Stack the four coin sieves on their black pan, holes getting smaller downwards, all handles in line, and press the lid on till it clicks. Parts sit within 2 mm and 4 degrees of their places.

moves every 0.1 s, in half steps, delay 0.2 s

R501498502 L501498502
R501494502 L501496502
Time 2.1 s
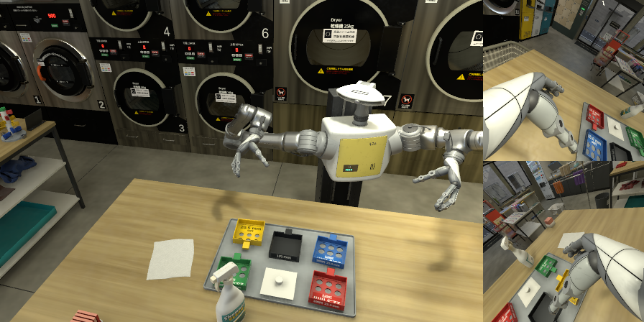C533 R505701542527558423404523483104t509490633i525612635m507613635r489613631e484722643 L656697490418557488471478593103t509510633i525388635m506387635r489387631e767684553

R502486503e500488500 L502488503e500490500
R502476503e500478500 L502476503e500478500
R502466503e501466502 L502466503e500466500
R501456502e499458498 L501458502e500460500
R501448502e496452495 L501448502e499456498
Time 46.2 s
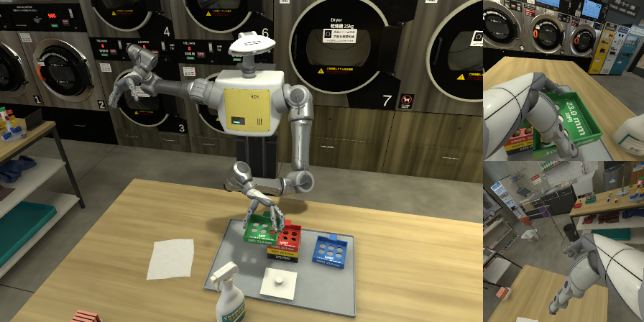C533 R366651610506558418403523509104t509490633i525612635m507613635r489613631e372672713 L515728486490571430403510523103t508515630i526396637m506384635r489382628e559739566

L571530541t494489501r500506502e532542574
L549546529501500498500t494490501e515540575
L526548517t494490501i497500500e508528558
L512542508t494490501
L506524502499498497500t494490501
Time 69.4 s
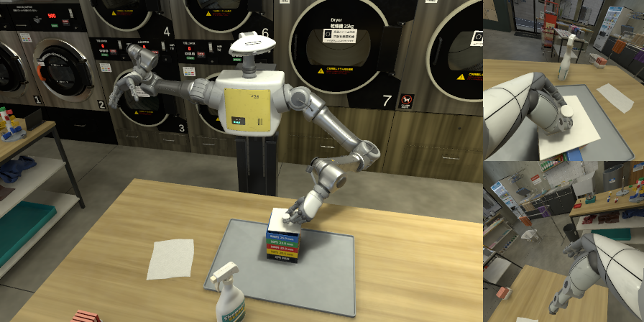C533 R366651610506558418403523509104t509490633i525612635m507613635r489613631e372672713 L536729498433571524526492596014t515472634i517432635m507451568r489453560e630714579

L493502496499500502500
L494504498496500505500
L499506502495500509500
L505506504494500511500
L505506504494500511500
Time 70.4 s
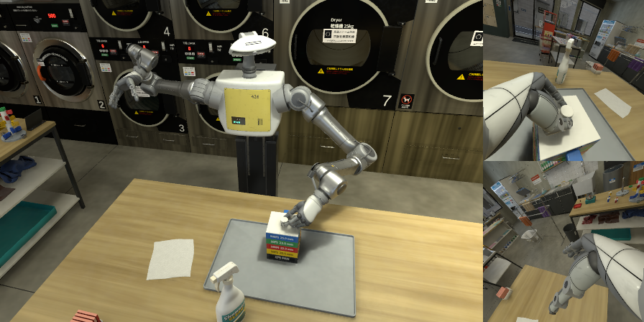C533 R366651610506558418403523509104t509490633i525612635m507613635r489613631e372672713 L535732497428566521527499596014t515472634i517432635m507451568r489453560e629718582

L506502502500520500500t503475492i503522492
L504500499500520500500t503476492i504523492
L503502499500518500500t503476492
L502502501500514500500t503476492
L500504500t503475492i504521492
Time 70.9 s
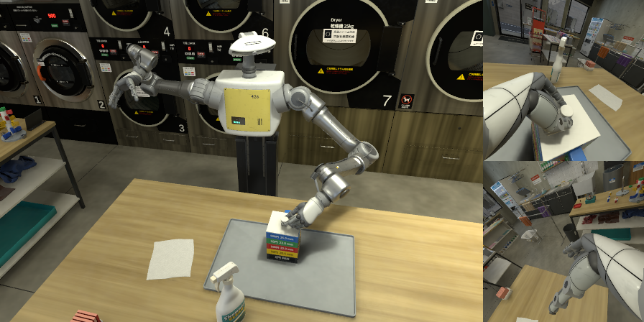C533 R366651610506558418403523509104t509490633i525612635m507613635r489613631e372672713 L535732497431566529539500592013t515472634i516432635m507451568r489453560e629715578

L499506502t503475492
L499510504501500498500t503475492
L499516504501496498500t503475492i503521493
L498520506500496500500t503475492
L496526505500496500500t503475492
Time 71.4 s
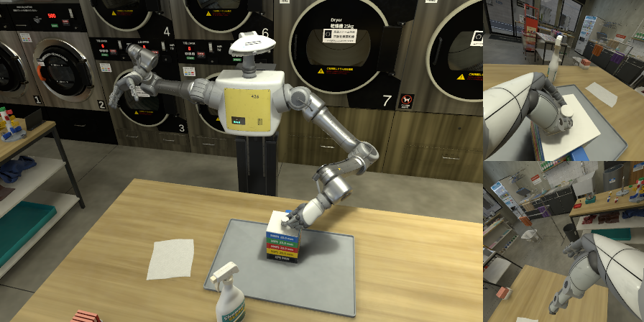C533 R366651611506558418403523509104t509490633i525612635m507613635r489613631e372672713 L535733497432566533543500590014t515472634i517433635m507451568r489453560e629714577

L496528505t502476493i504523491
L494532504t502476493
Lt502477493
L494530504t502476493
L497522503t502476493
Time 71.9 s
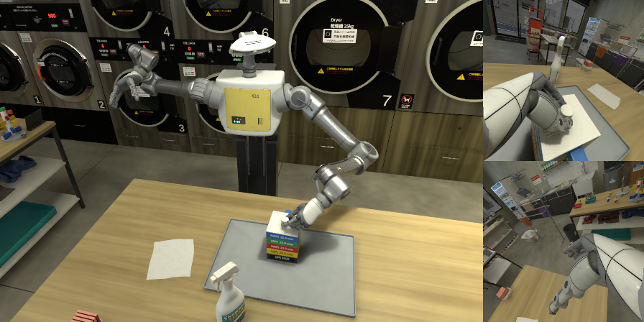C533 R366651611506557418403523509104t509490633i525612635m507613635r489613631e372672713 L535733497430565530539500592014t515472634i517433635m507451568r489453560e629715578

L499514504t502476493
L501506503t502476493
L501500503t502476493
L501498503t502476493
L501500503t502476493
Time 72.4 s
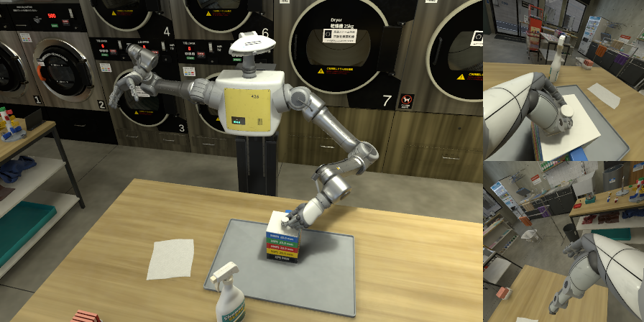C533 R366651611506558418403523509104t509490633i525612635m507613635r489613631e372672713 L535733497431566531540499592014t515473634i517433635m507451568r489453560e629715578

Lt502476493
Lt502476493
Lt501481495i502517494
L501502503t501494499i501506499
Lt500501500i501500500
Li501499500
L501500503
L501496503t500501500i500499500
L501488503t500503500i500498500
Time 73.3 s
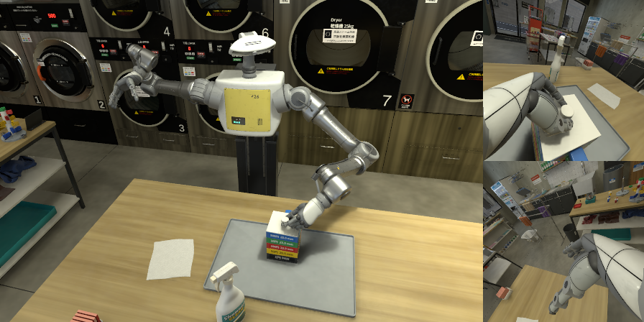C533 R366651610506558418403523509104t509490633i525612635m507613635r489613631e372672713 L535733497431566530540499592017t515474634i517431635m507451568r489453560e629715578

L506472502t499507500i499491500m500501503r500501503
L514460503t499508500i499488500m500501506r500501506
L537458504500496500500t499505500m500500506r500501506
L563462507500494500500t500501500m500500507r500501506
L586464508500492500500m500500506r500502505
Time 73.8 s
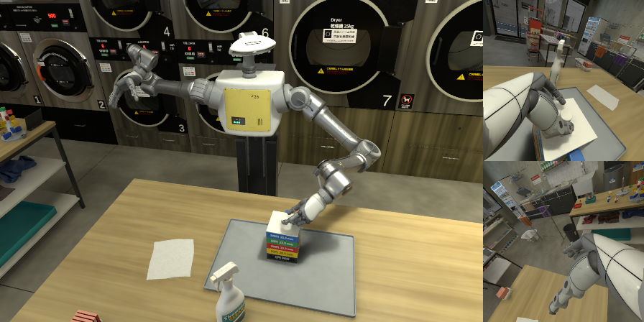C533 R366651610506558418403523509104t509490633i525612635m507613635r489613631e372672713 L537727497431566530540500592029t513482634i517420635m507452572r489455565e631712578

L599464508500492500500m500501505
L605466508500492500500r500501502
L603466508500490500500
L595466507500492500500
L584470507500494500500
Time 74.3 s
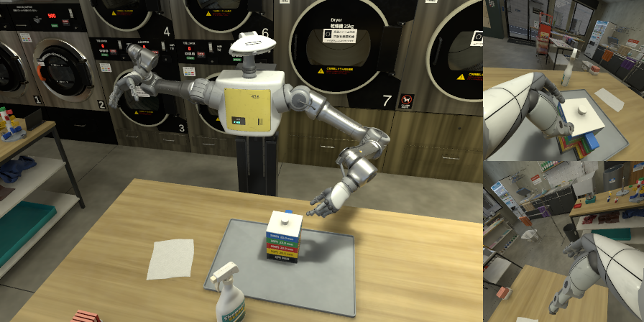C533 R366651610506558418403523509104t509490633i525612635m507613635r489613631e372672713 L562718499429566524532500595030t513482634i516418635m507453580r489457571e642703588

L570474507500494500500
L551478505500496500500
L528486503
hold
L501498503500500500500
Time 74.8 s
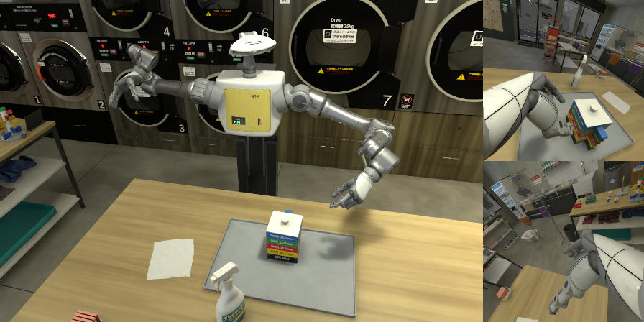C533 R366651610506558418403523509104t509490633i525612635m507613635r489613631e372672713 L580711500427566520526500596030t513482634i516418635m507453580r490457571e649696597

hold
hold
hold
hold
hold
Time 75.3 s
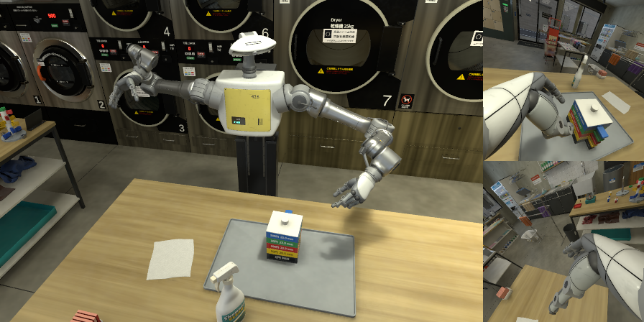C533 R366651610506558418403523509104t509490633i525612635m507613635r489613631e372672713 L581710500427566520526500596030t513482634i516418635m507453580r490457571e649695597

hold
hold
hold
hold
hold
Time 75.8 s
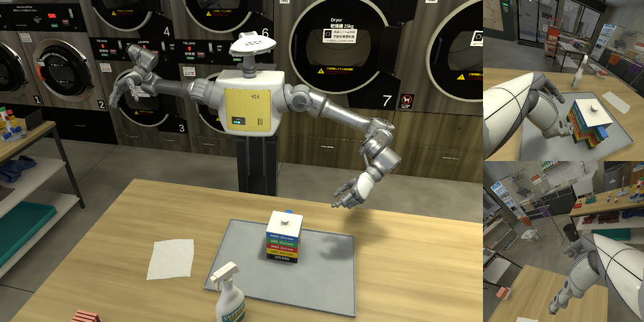C533 R366651610506558418403523509104t509490633i525612635m507613635r489613631e372672713 L580710500427566520526500596030t513482634i516418635m507453580r490457571e649695597

done
